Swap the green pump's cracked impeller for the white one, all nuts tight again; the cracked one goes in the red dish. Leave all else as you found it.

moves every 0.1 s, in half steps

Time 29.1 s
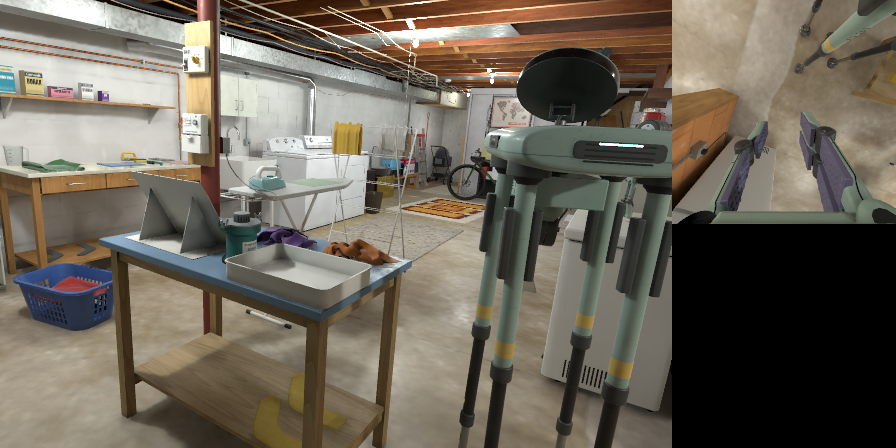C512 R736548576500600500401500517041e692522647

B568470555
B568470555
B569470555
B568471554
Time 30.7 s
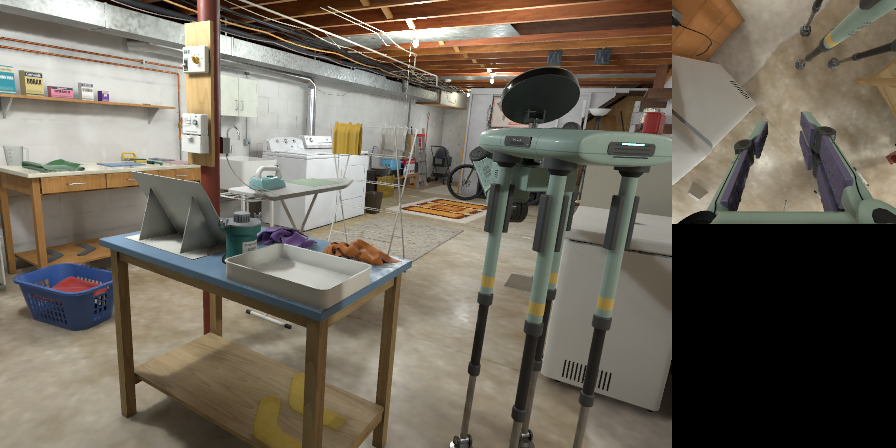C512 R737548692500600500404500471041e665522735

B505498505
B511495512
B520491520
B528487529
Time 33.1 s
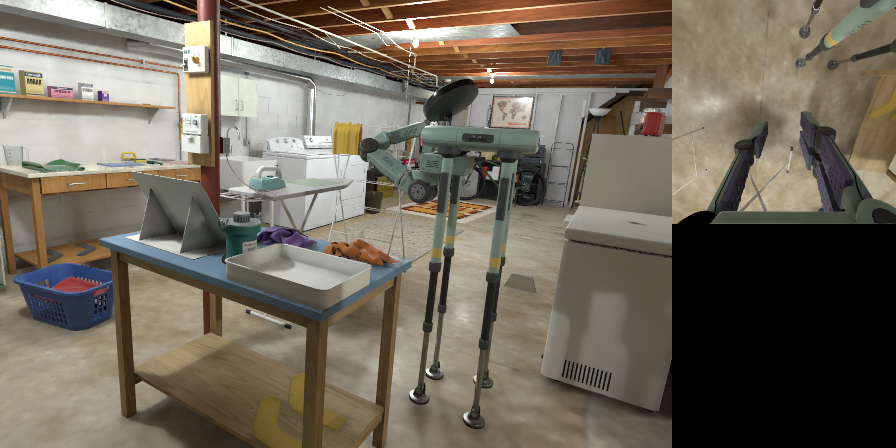C512 R620548821500600500458500409041e542522797

B518492518
B510495510
hold
hold
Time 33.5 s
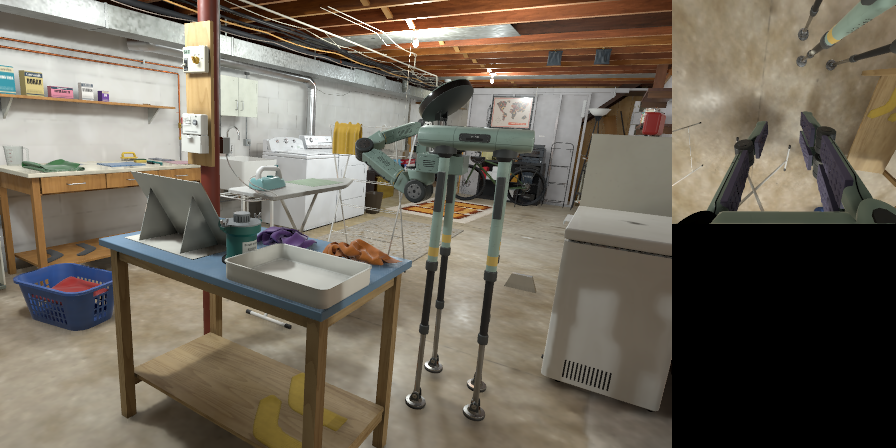C512 R616548824500600500461500408041e536522797

hold
hold
hold
hold
hold
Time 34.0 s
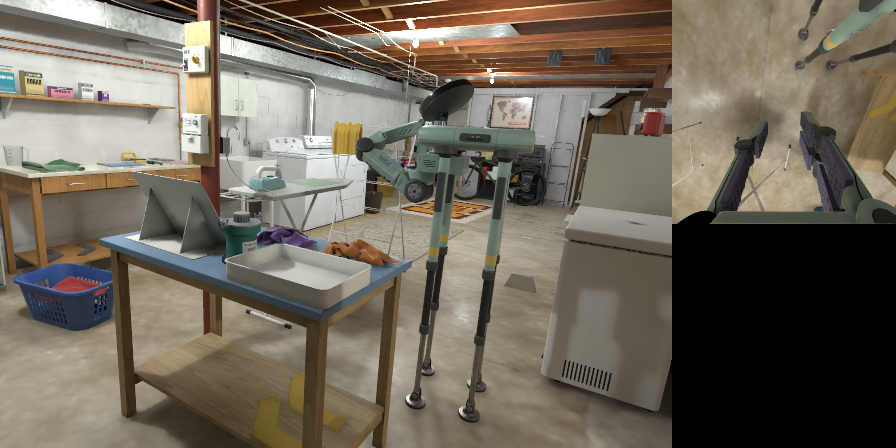C512 R616548823500600500461500408041e536522797

B502499503
B505496509
B509493516
B513489524
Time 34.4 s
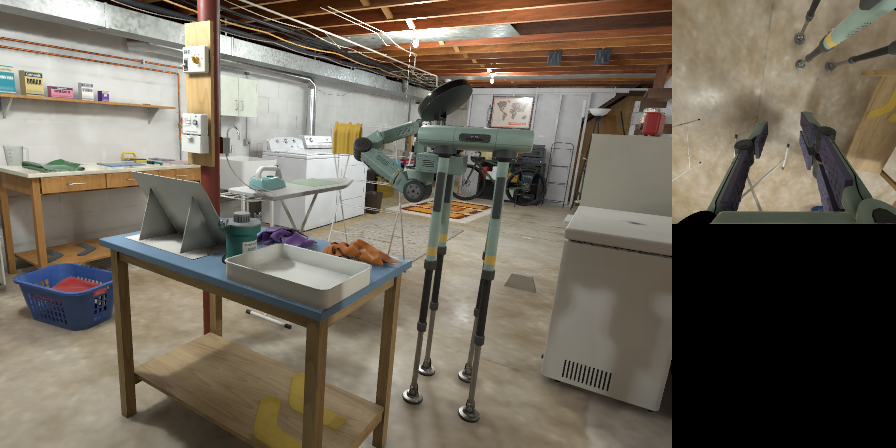C512 R611548825500600500464500407041e534522796

B517486531
B521484538
B524482544
B528479551
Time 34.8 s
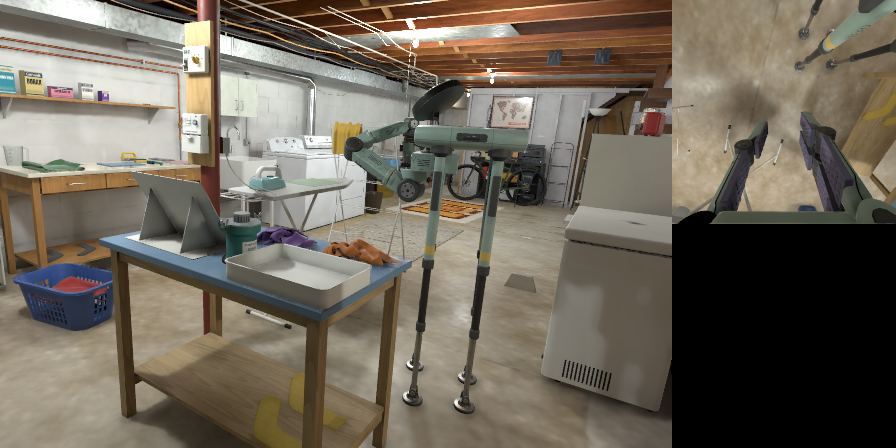C512 R594548829500600500474500403041e522522793

B532476557
B535474562
B537472566
B541470572
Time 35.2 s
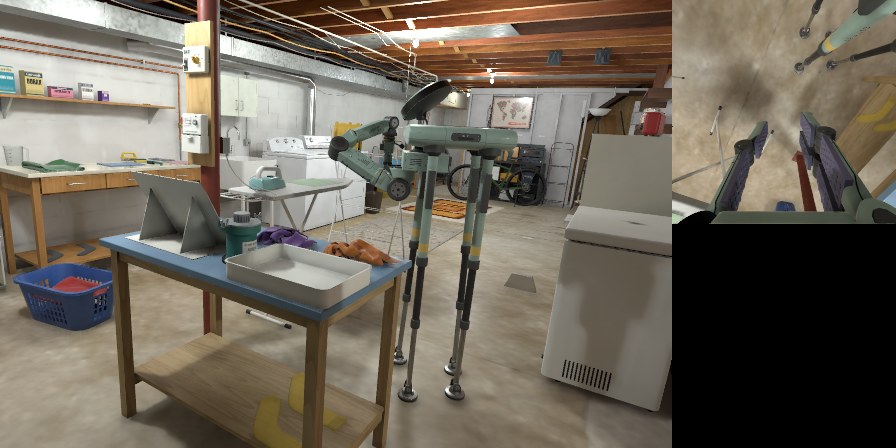C512 R567548833500600500492500400041e503522784

B543469575
B545468579
B546468582
B548467584
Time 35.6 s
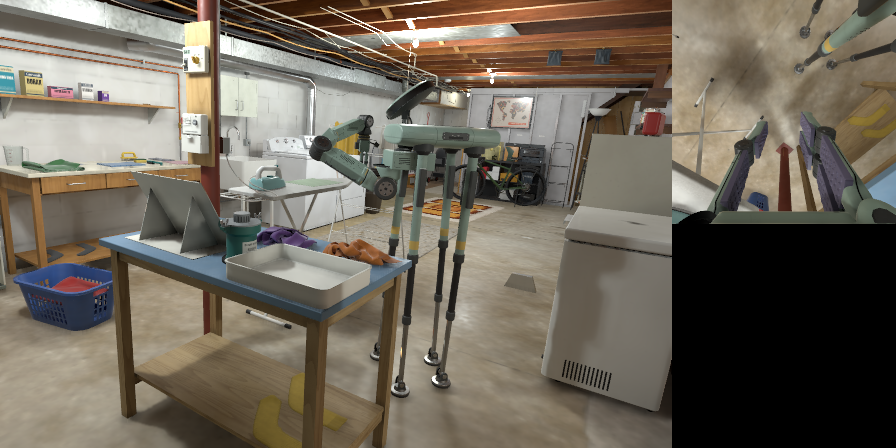C512 R532548830500600500515500401041e481522768

B550465586
B549465585
B550465588
B548466585
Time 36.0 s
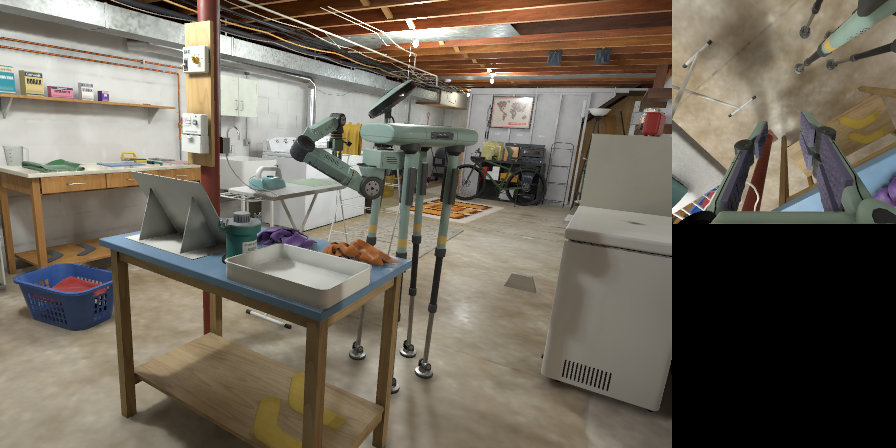C512 R496548818500600500539500408041e462522746

B548466585
B547467582
B545468579
B544468578
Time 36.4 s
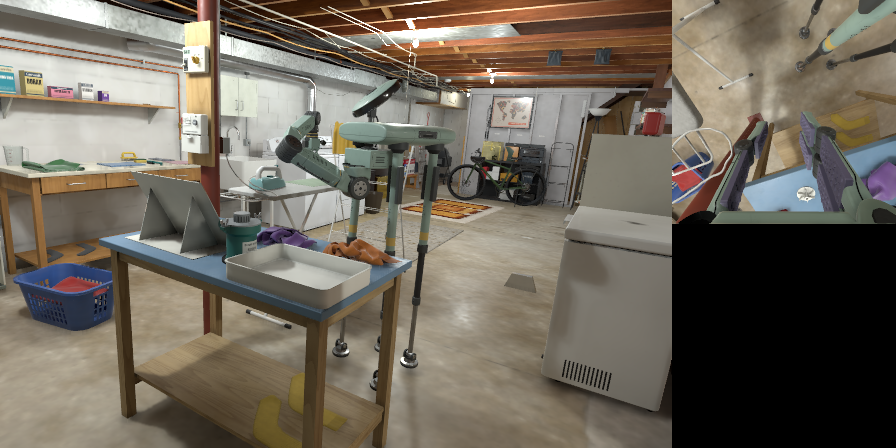C512 R465548798500600500560500420041e449522720

B541470573
B540471571
B537473566
B534475560
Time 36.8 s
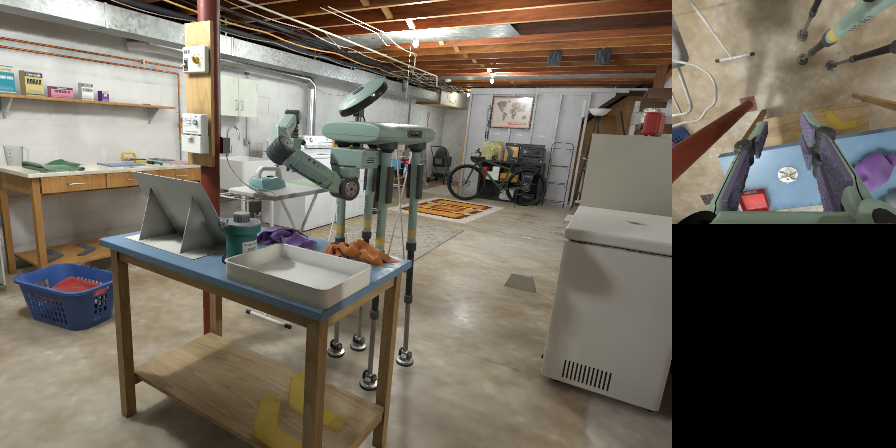C512 R444548777500600500574500433041e444522696

B531477555
B527480549
B523482543
B520485536
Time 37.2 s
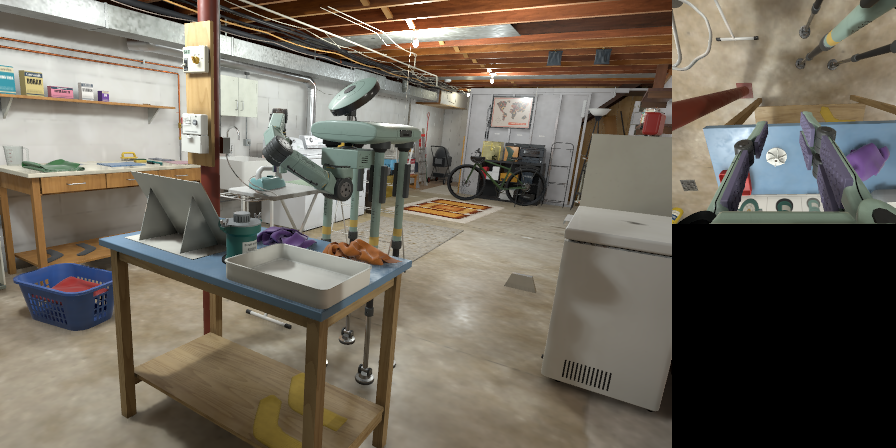C512 R432548760500600500583500444041e443522679

B515488528
B511491521
B507493514
B504497507
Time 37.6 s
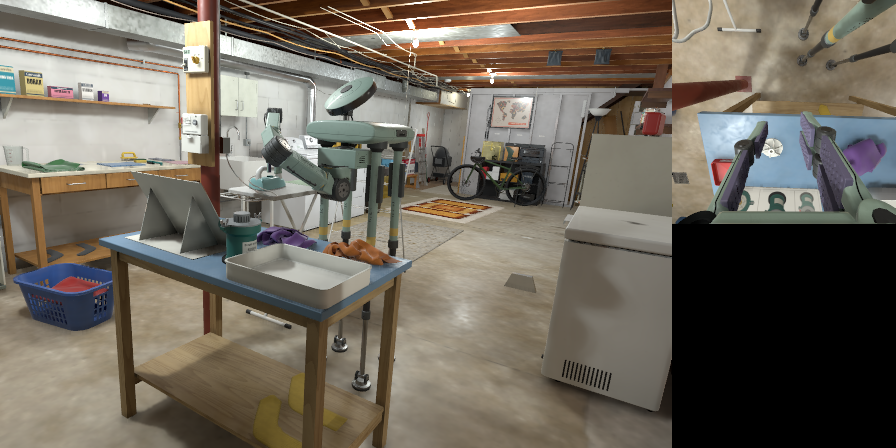C512 R428548753500600500586500448041e443522671

hold
hold
hold
hold
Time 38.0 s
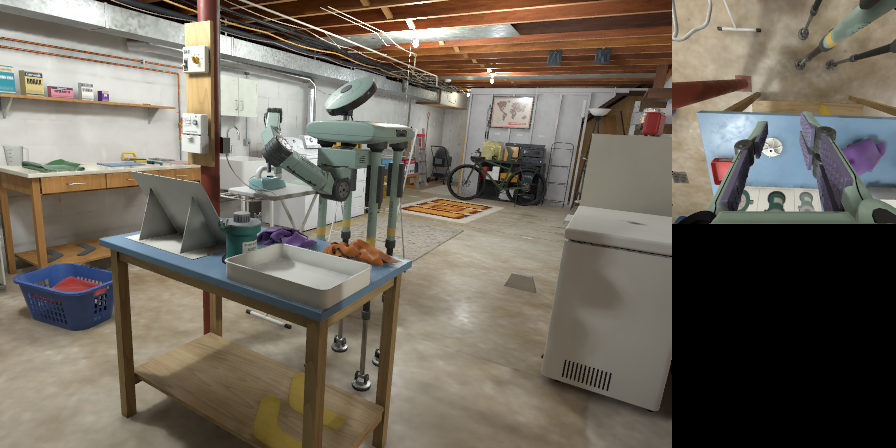C512 R428548753500600500586500449041e443522671

hold
hold
R502502482
R501504462
R502506432e545518448
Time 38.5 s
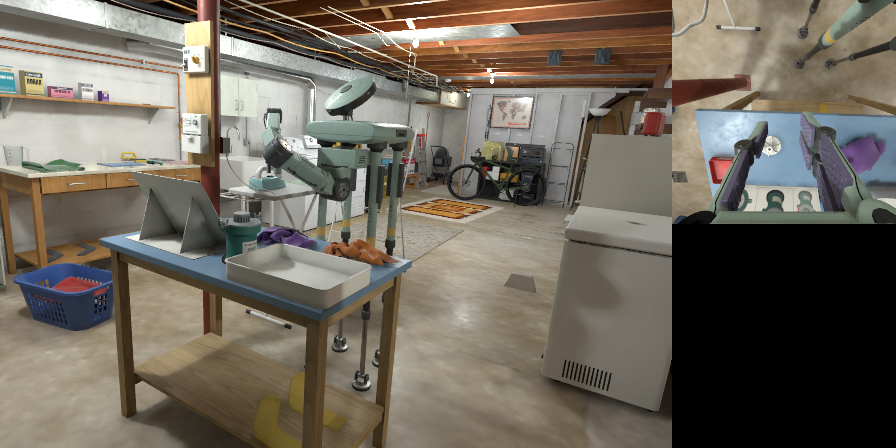C512 R428548749500600500586500448041e445523668

R504506412e574510432
R505508394e601506424
R506508388e610506431
R506510384e624502438
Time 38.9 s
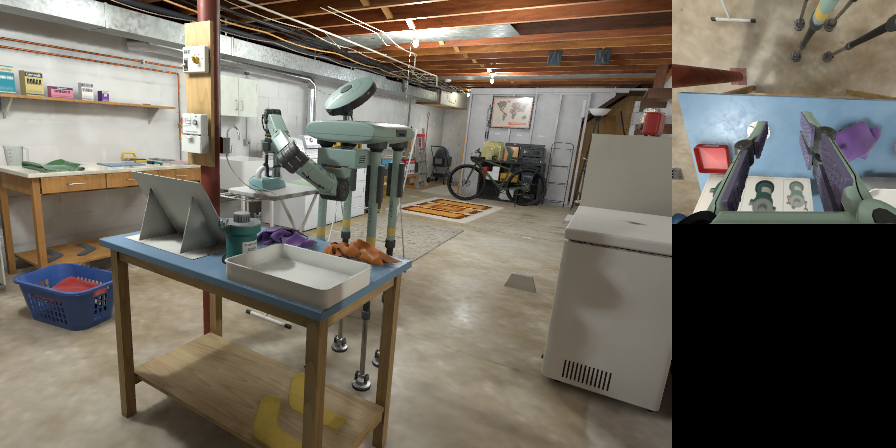C512 R429550732500600501586500449041e464526653

R506508386e619502452
R504510384e622498464
R504510386e617496476
R504510384e612496486
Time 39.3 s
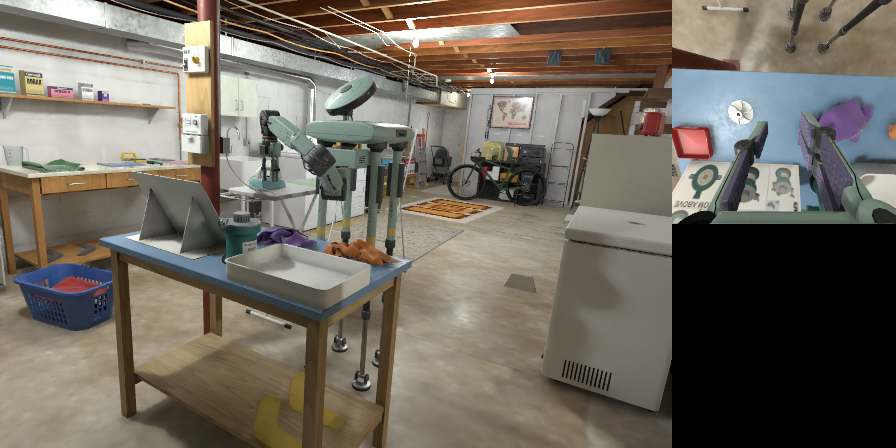C512 R430552705500600501586500448041e489526645

R506508386e591506490
R504508386e581504497
R504508382e576500503
R504510386e569490510
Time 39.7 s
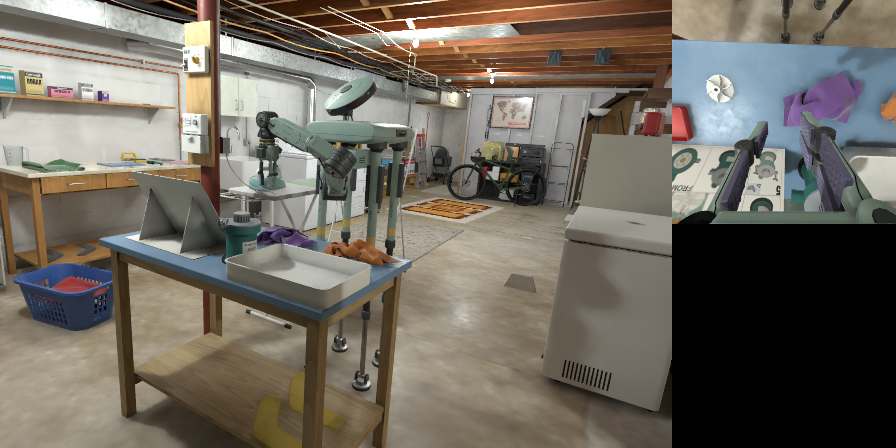C512 R432554681500600501586500449041e507527644

R504510386e554500505
R504508386e536512499
R504510386e532500505
R502510386e524496506
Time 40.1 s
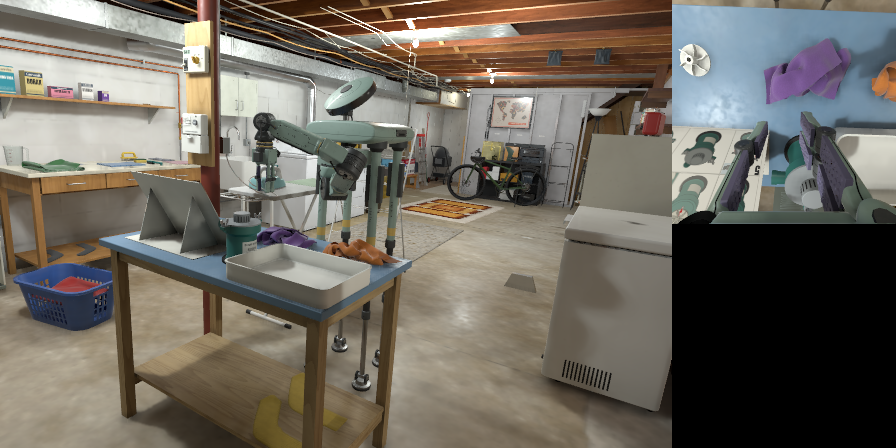C512 R433556657500600501586501448041e516528645

R502508386e512506499
R501508392e501516494
R502510402498502500500e500502500
R501508422e501484508
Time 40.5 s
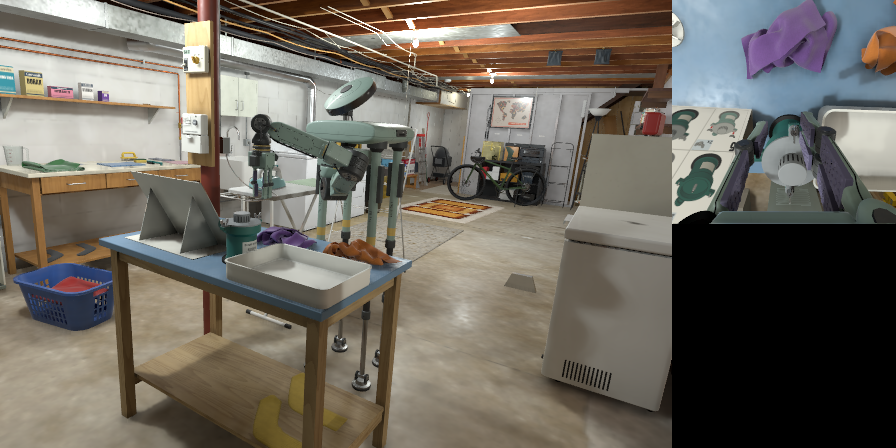C512 R434557637500600501586501448041e518529645

R500502448e499484506
R498500474e498492502
hold
hold
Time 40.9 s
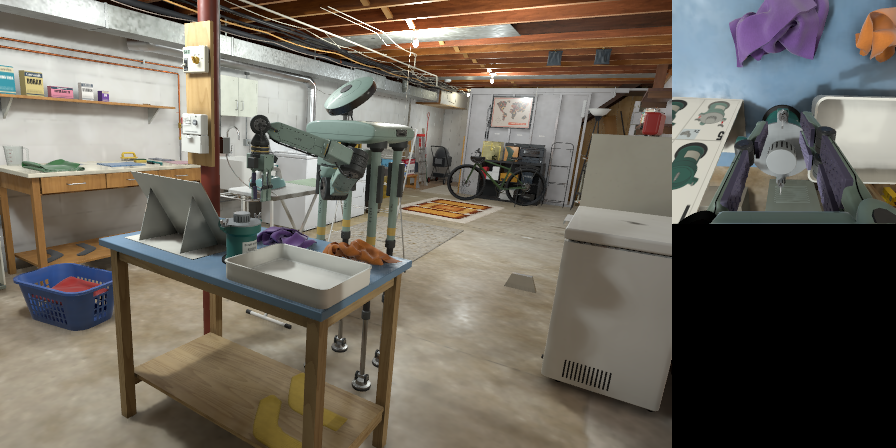C512 R434558627500600501585500448041e518527645

R498500500
R498500500
hold
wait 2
R494512495500504500500
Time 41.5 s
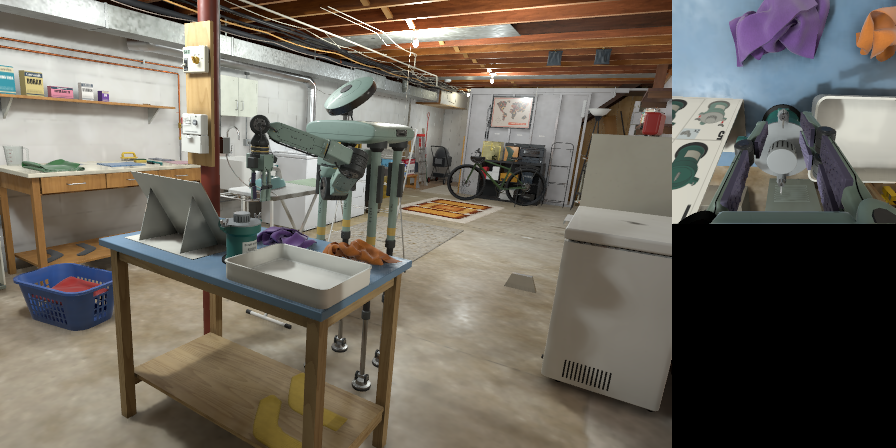C512 R434558627500600500585500448041e517527645

R491526493500510502500
R491542493
R496550498500504500500
R500548500
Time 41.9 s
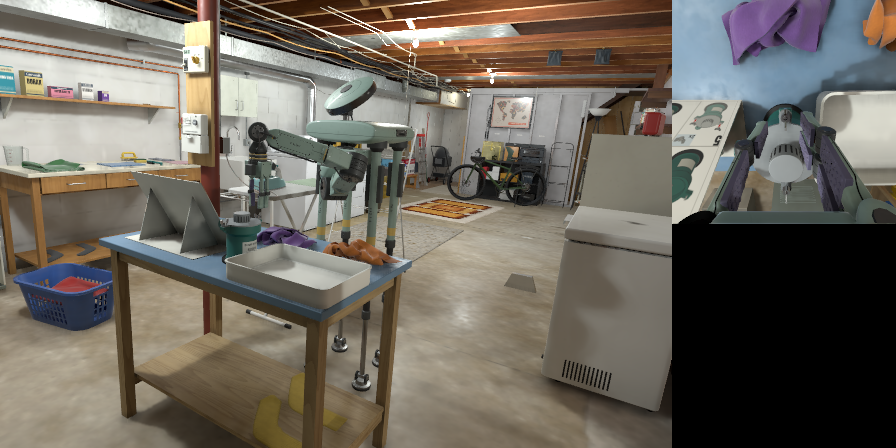C512 R433566626500600500583500444041e517531644

R500540500
R500532500
R500524500500500500460
hold
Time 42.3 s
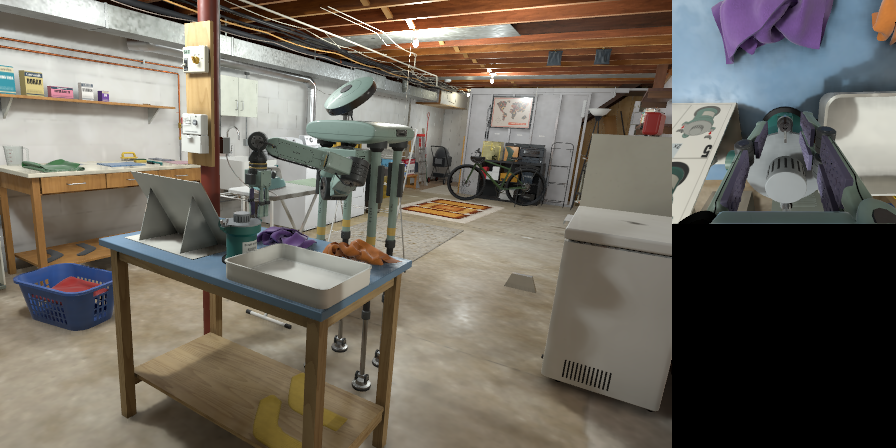C512 R433573626500600500583500444041e519535643

R500504500
R500500500
hold
hold
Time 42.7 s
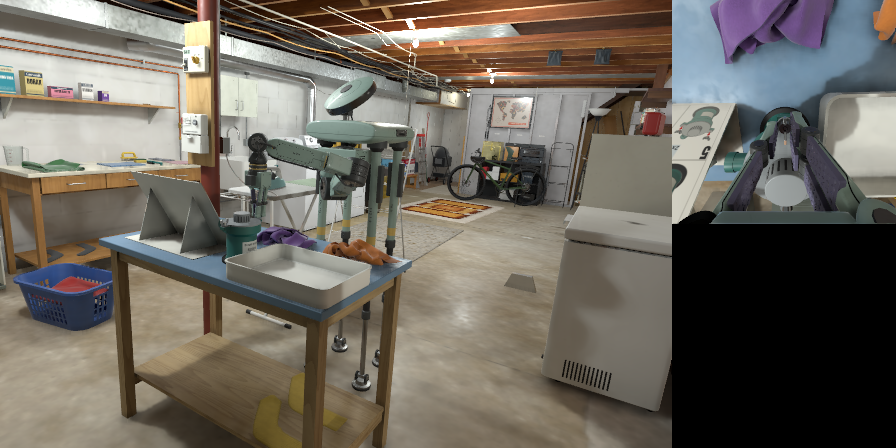C512 R433573626500600500583500444013e519535643

hold
hold
hold
hold
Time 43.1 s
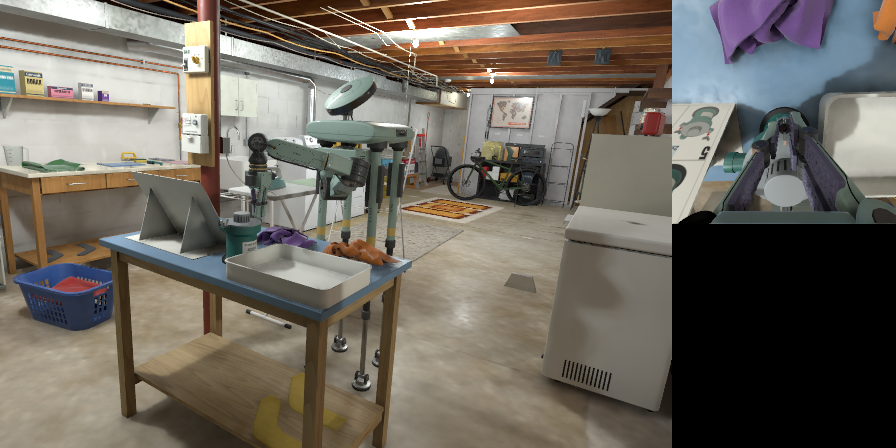C512 R433573626500600500582500443012e519535643

R498500502500492500500
R498500500500452500500
R498500500500406500500
R498500500500382500500
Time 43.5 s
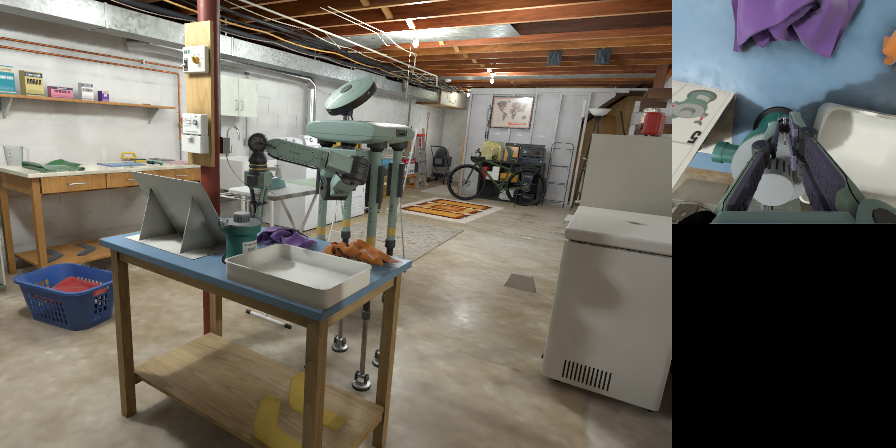C512 R433573626500600500596500472012e519533644

R498500500500376500500
R498500500500376500500
R498500500500386500500e501484508
R498500500500424500500
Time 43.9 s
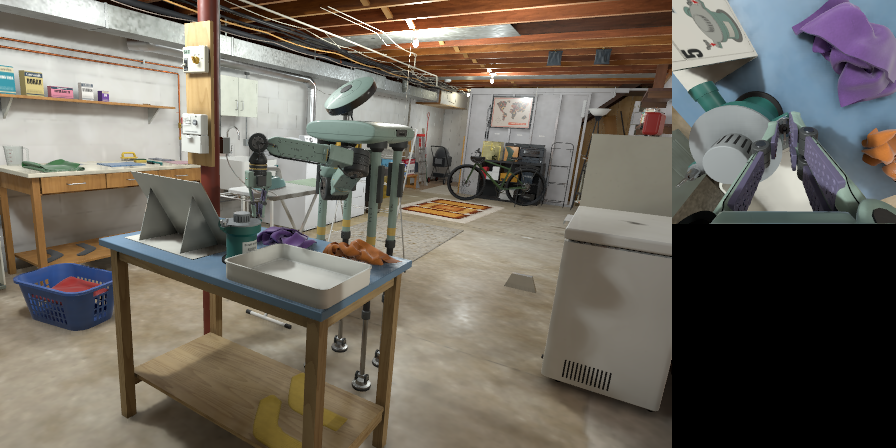C512 R433573626500600500584500554012e520527646

hold
R498500500500494502500
hold
hold
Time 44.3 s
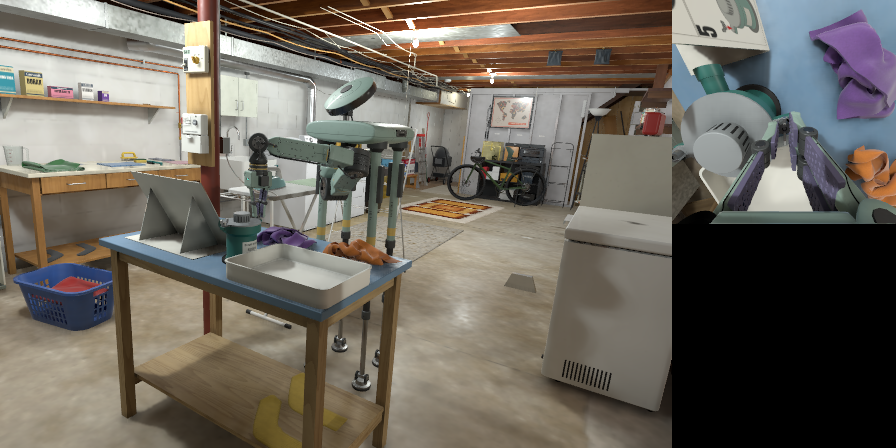C512 R433573626500600500576500565012e520527646

R496500500500500500529
hold
hold
hold
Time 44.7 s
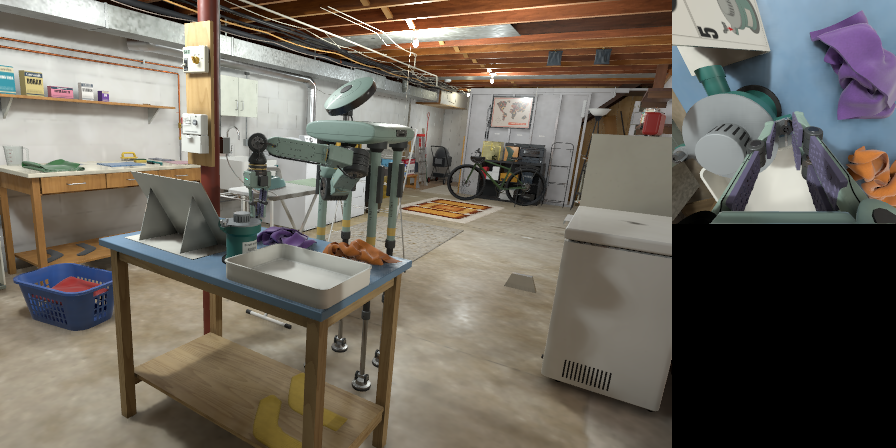C512 R433573626500600500576500565021e520527646

hold
hold
R504500500
R525498494500506500500
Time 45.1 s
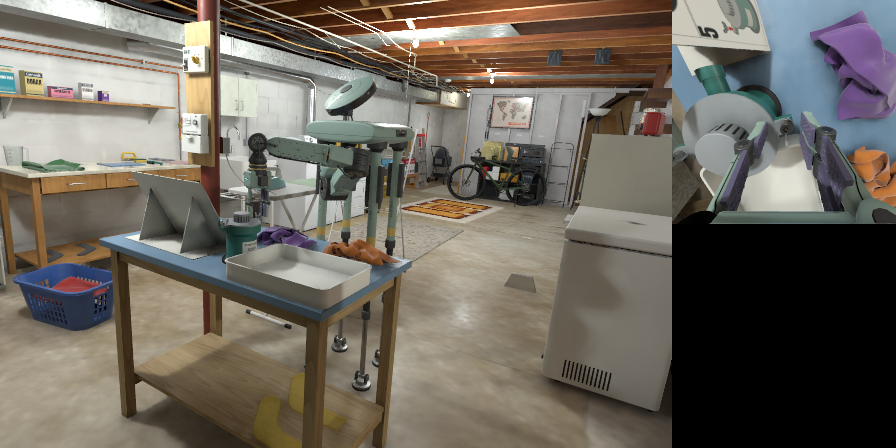C512 R433573626500600500576500565041e520527646

R545496490500512500500
R553496495500514500500
R546498506500516500500
R530500523500516500500
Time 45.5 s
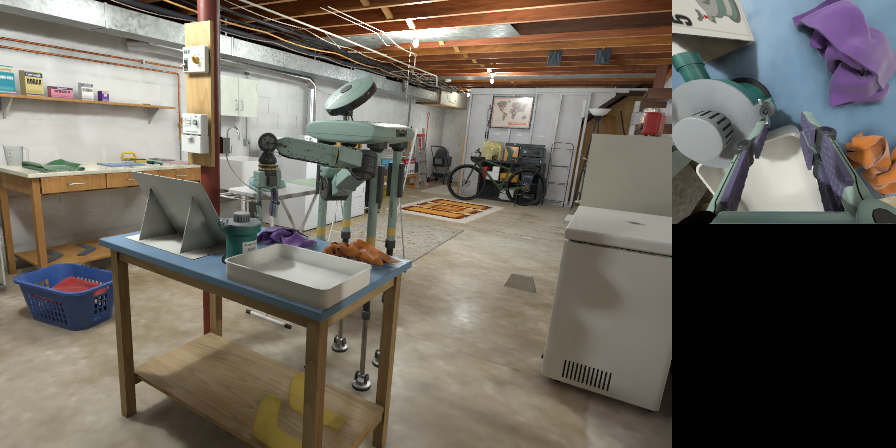C512 R442573625499600500582501557042e528528648

R515500537500516500500
R496500544500516498500
R478500542500516498500
R463500529500516500500
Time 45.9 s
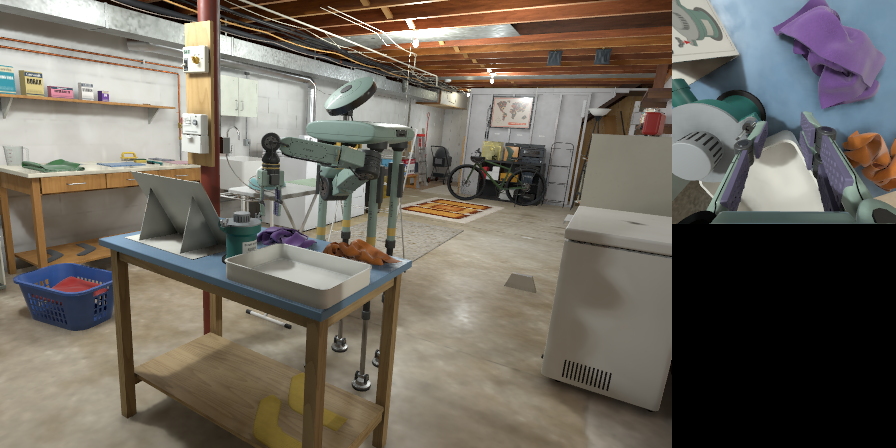C512 R442573633500600500588500548041e530528649

R457500512500516500500
R461500487502514500500
R469500469502516500500
R486500455500516500500
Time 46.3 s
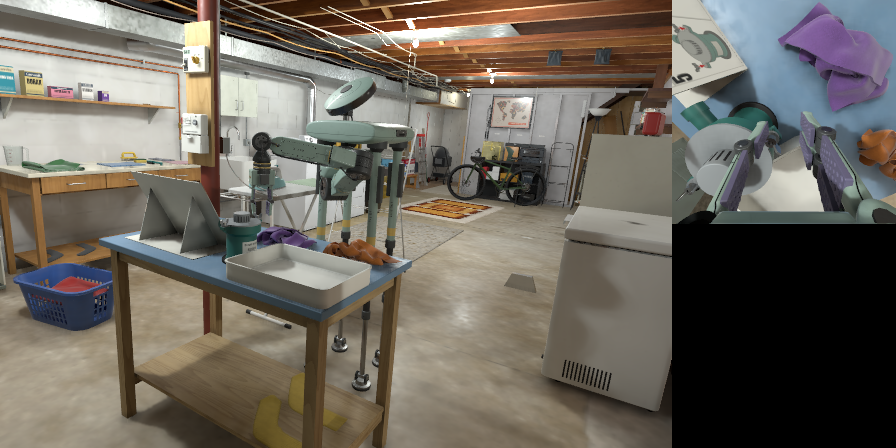C512 R434573632500600500593500538041e522529646

R504500448498516500500
R522500450498514502500
R533500463500514502500
R542500482500514500500
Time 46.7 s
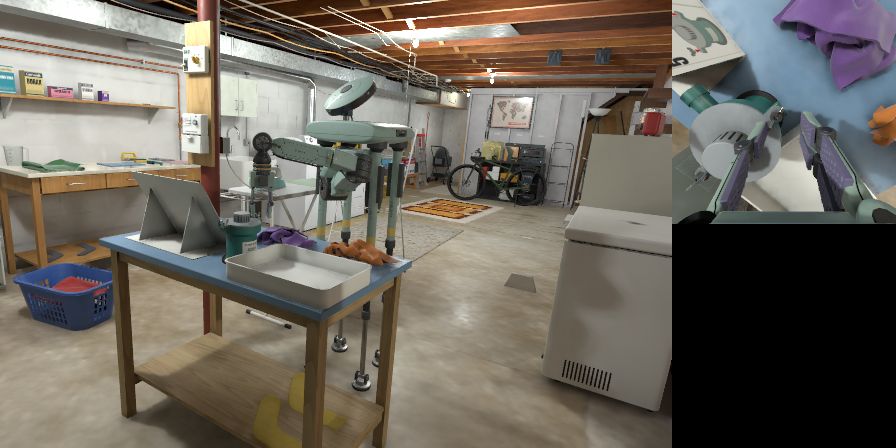C512 R438573623499600500596501527041e523532645

R542498502498516500500
R534500523498516500500
R521500538500516500500
R502500546500516498500
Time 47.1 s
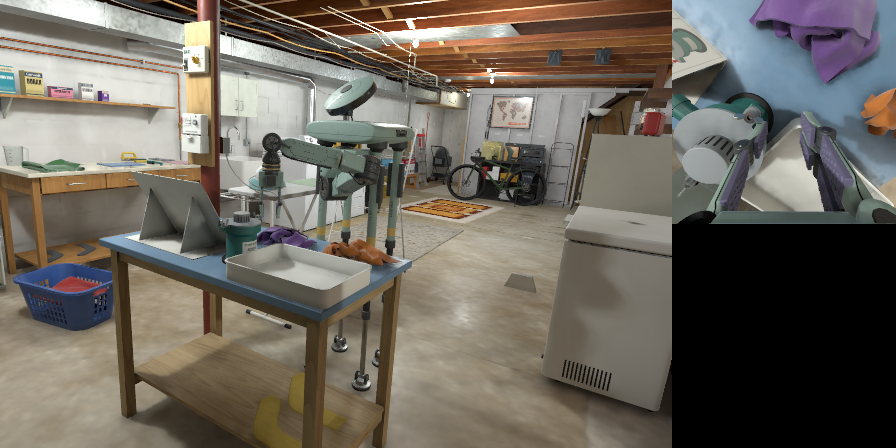C512 R445573626499600500599501516042e530533647

R486500545500516498500
R471498534502516498500
R461498515502514500500
R458500492500514500500
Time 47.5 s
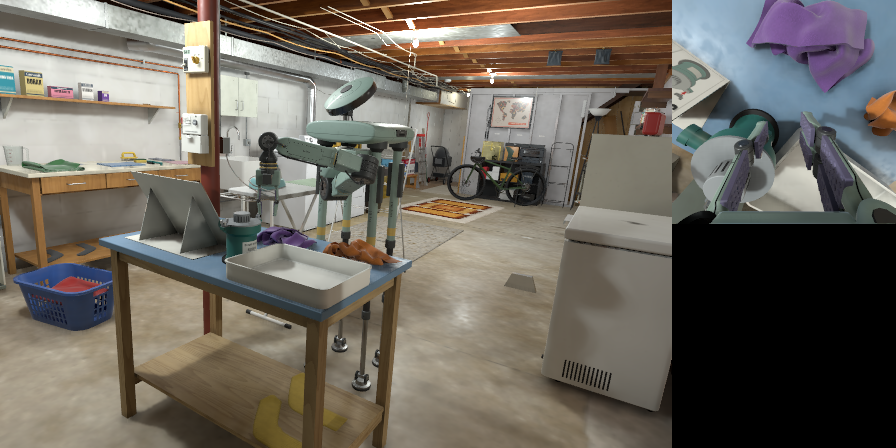C512 R440572632500600500600500506041e527532646

R462500473500516500500
R478500454500516500500
R493500445500516502500
R510500449500516502500
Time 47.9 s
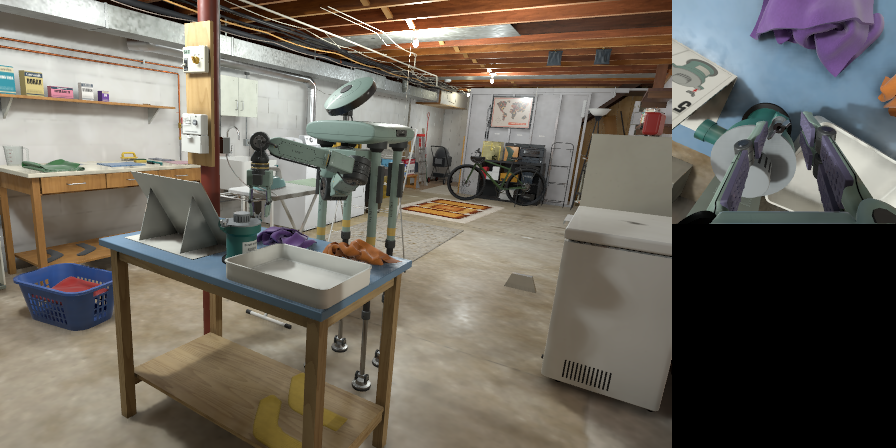C512 R435572626500600500600500495041e520534643

R526500460498514500500
R538500479498514500500
R540500497498514500500
R536500519500516500500
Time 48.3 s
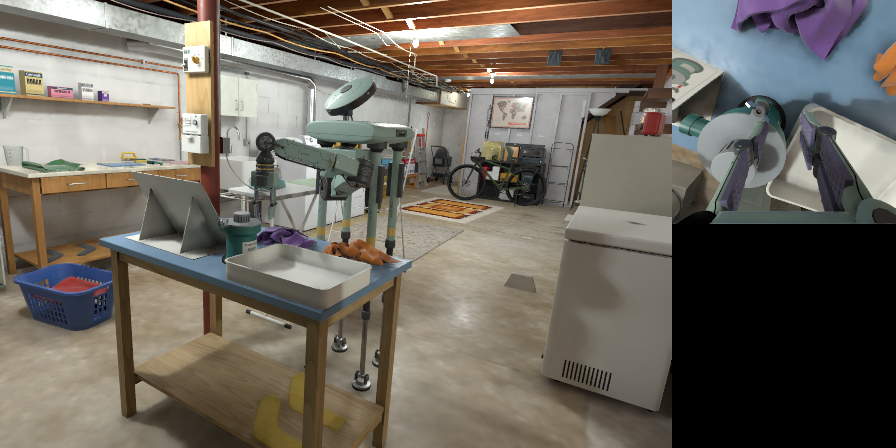C512 R441572620500600500599500483041e525536644

R527500534500516500500e535488515
R510500545500516500500e525470518
R494498546500516498500e509472513
R477498536500516498500
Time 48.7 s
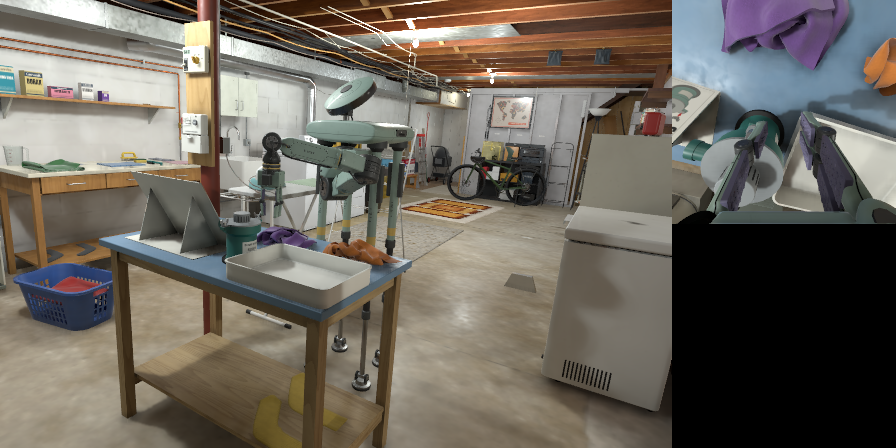C512 R444572628500600499596500472041e530532647

R462500519502516500500
R456500496502516500500
R458500476500516500500
R467500459500514500500
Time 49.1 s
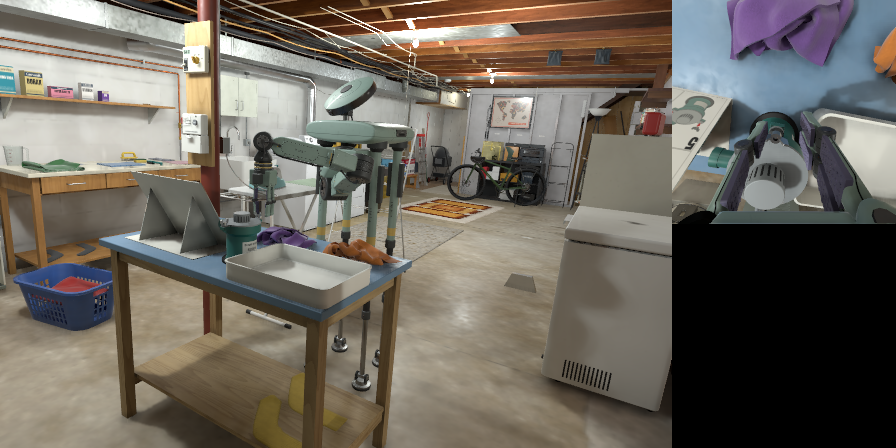C512 R436572628500600500592500461041e522532645

R480500450500514502500
R500500450500516502500
R520500460498516500500
R534500475498514500500
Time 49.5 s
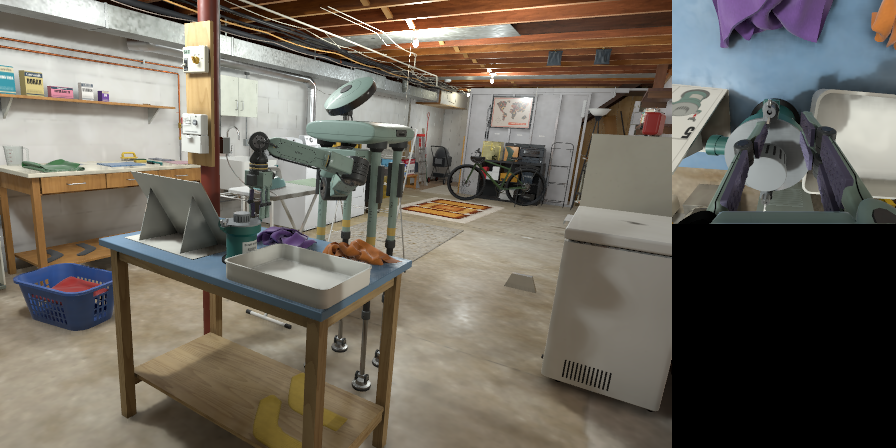C512 R435572619500600500587500451042e519534643

R541500491498514500500
R541500514500516500500
R533500533500516500500
R518500542500516500500
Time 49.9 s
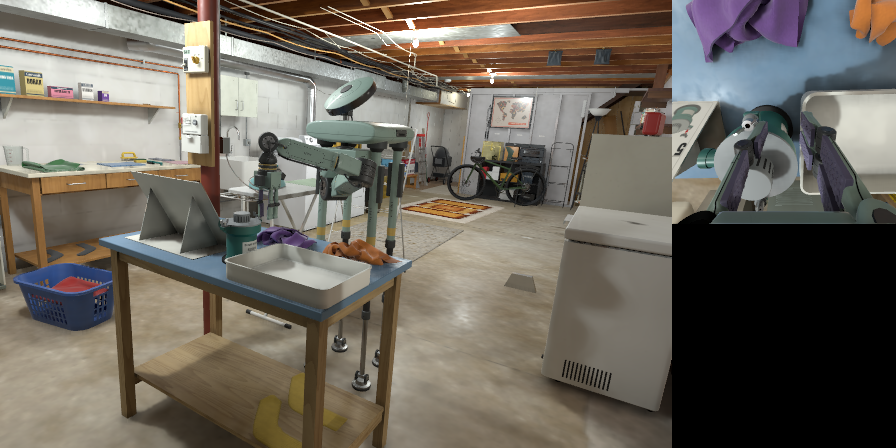C512 R442572619499600500582500443041e527535645

R500498544500516500500
R479500532502516498500
R466500517502514498500
R473500508
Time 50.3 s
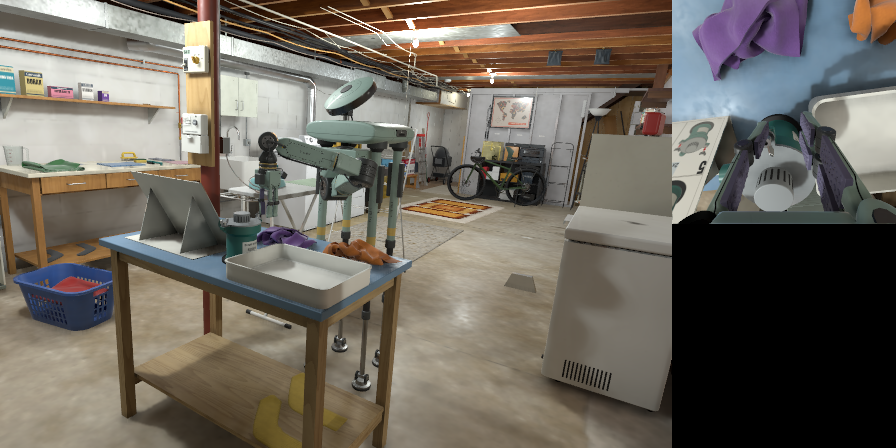C512 R441572626500600500576500435041e526535644

R488500503500504500500
hold
hold
hold
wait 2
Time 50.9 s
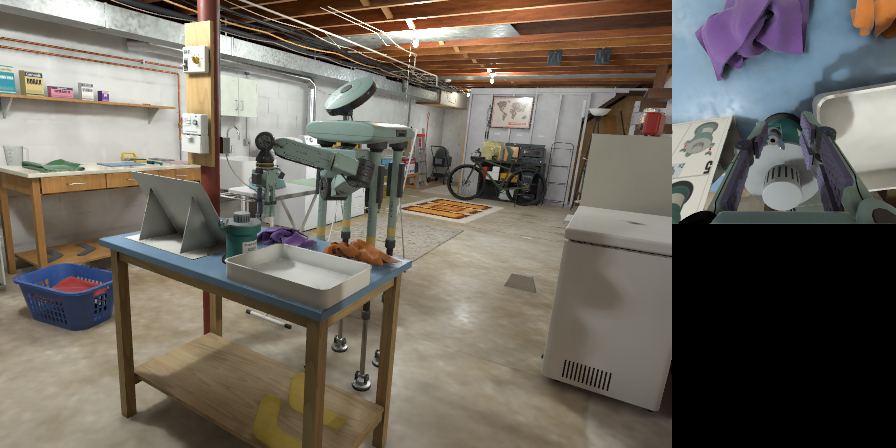C512 R439572627500600500574500432041e524535644

R486500499
R476502498
R470502497
R474502498500494500500
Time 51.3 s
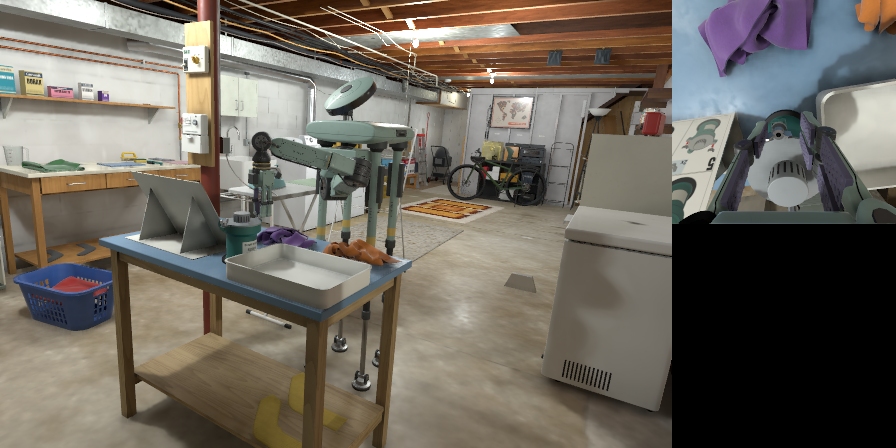C512 R435572627500600500574500433041e521535643

R482502498500460500500
R494500497500422500500
R500500500498402502500
R502500500500398500500
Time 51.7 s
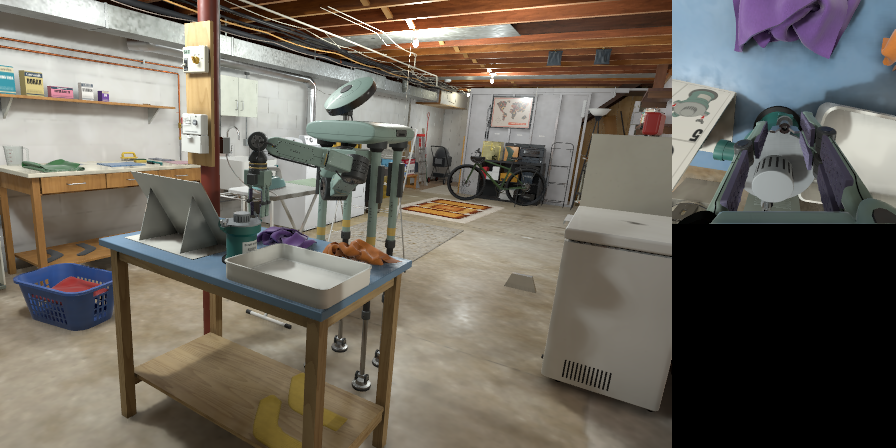C512 R433572626500600500596500471041e519532644

R500500500500398500500e505464516
R500500498500398500500
R500498498500398502500e504490504
R500498500500400502500
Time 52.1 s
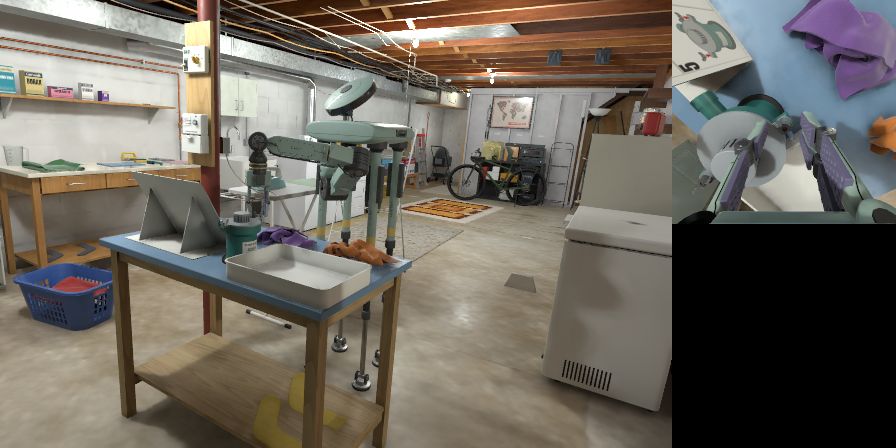C512 R433573626500600500594500534041e520526647

R500502500500400500500e502496502
R500500500500404500460e498504498
R500500500500436500500
hold
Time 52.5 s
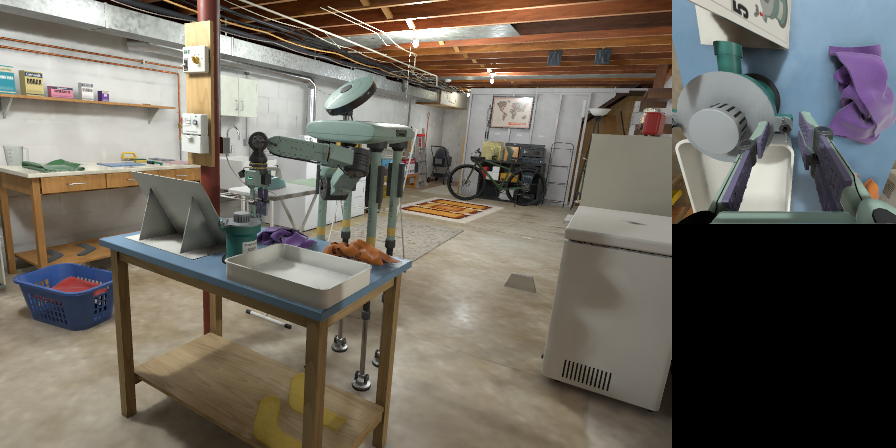C512 R433572626500600500549500587033e520526646

hold
hold
hold
hold
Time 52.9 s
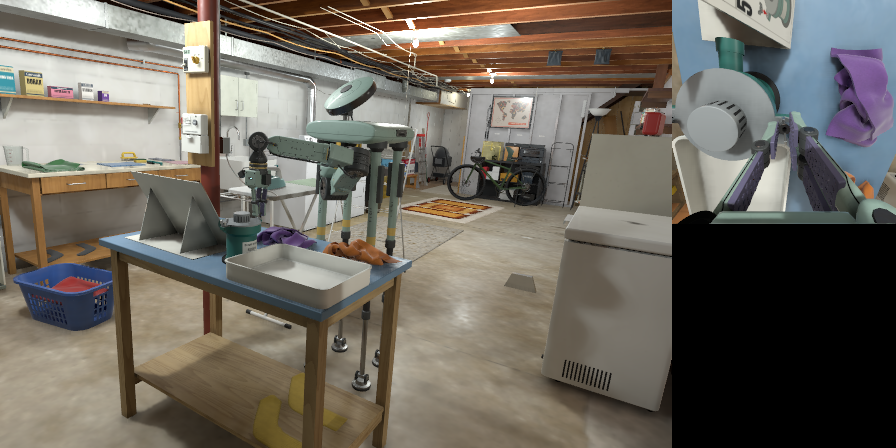C512 R433572626500600500548500588013e520526646

hold
hold
hold
R500500498500492500500
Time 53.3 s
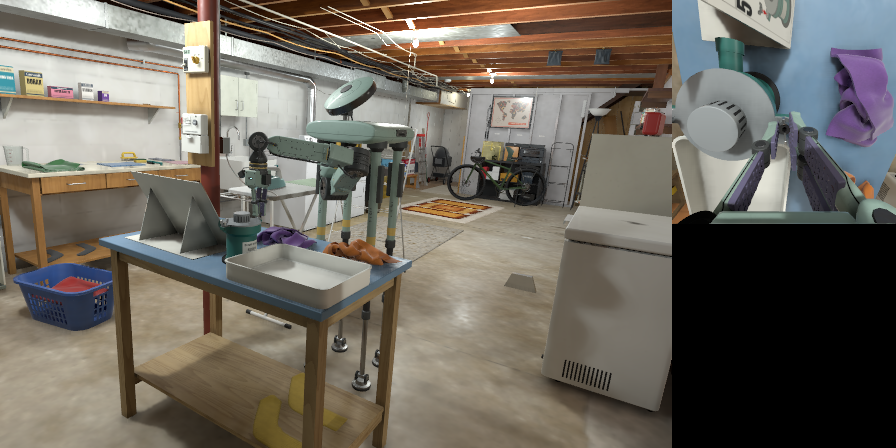C512 R433572626500600500548500588012e520526646

R500500498500454500500
R500500498500410500500e502502500
R502500498500386500500
R502500498502380500500e500508496
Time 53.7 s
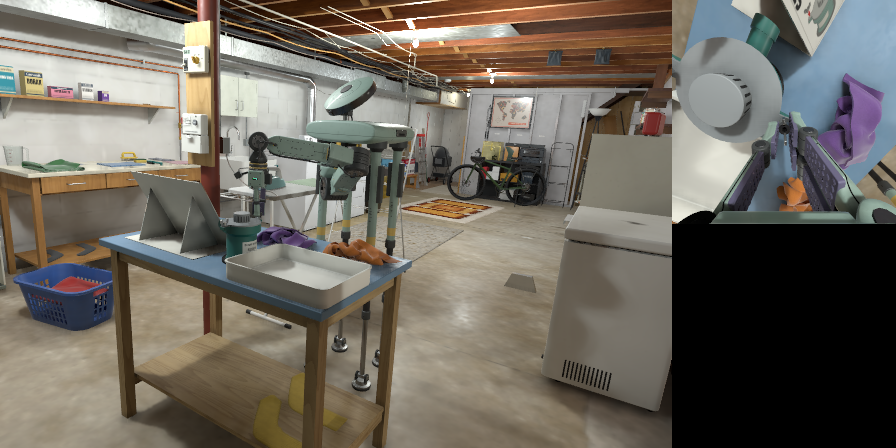C512 R433572626500600500497500600012e520525647

R502500500500384500500e502502500
R502500500500382500500e500510496
R502500500500382500500
R502500500500382500500e502498500
